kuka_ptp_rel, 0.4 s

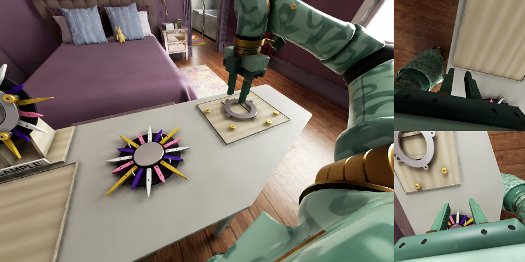R joints 121 76 -81 116 -130 141 -93, 439 -373 236, -1 0 -100, -99 15 1, 43. L joints 98 67 -67 132 145 -130 7, 414 276 163, -1 0 -100, 96 -27 -1, 24. Torso joints 172. Base. Head -37 46. Camera 210 -48 469, 55 -42 -72, -60 -80 0

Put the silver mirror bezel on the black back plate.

R: PTP_REL {A1 -11.01, A2 6.00, A3 0.72, A4 -11.85, A5 -1.62, A6 -11.90, A7 26.09}
